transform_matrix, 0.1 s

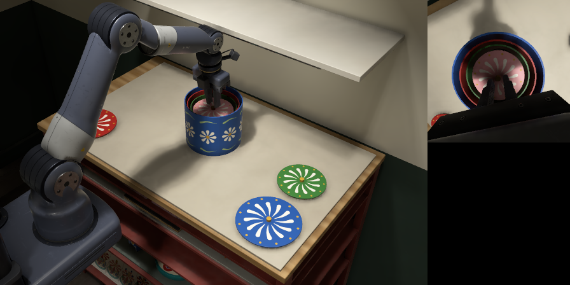R 620 -37 158, 11 0 -99, -6 -100 -1, 22. Base. Camera -368 -825 1038, 60 48 -64, 62 -78 0
matrix: 0.992 -0.063 0.108 0.620 -0.063 -0.998 -0.001 -0.037 0.108 -0.006 -0.994 0.158; gripper: 0.022
base: 0.000 0.000 0.000

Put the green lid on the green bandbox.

matrix: 0.990 -0.089 0.107 0.619 -0.089 -0.996 -0.004 -0.060 0.107 -0.005 -0.994 0.182
